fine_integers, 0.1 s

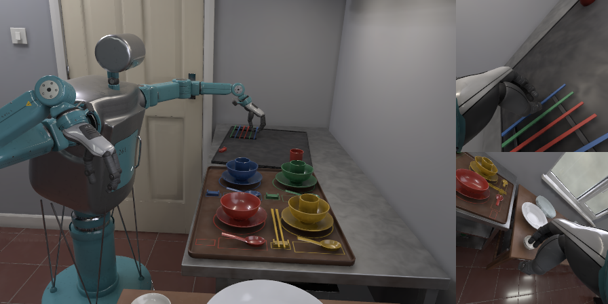R 331 -466 202, 0 0 -100, 94 -34 0, 48, tips 15 15 124, 21 78 126, 4 78 125. L 590 602 51, 0 0 -100, -100 0 0, 13, tips 15 -33 125, 21 -61 126, 4 -61 126. Base. Camera 731 -1157 553, -15 93 -34, 98 17 3
33089,-46639,20242,25663,18064,-30,4768,1498,1537,12439,2074,7773,12577,398,7837,12531,59002,60205,5140,22241,-22152,-62,1317,1504,-3257,12452,2103,-6076,12553,423,-6072,12553,0,0,0

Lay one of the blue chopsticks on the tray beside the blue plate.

33104,-46610,20234,25664,18065,-35,4800,1511,1512,12440,2078,7778,12574,403,7873,12526,59016,60206,3840,22294,-22190,26,1324,1547,-3299,12410,2105,-6118,12553,420,-6091,12562,1,1,0
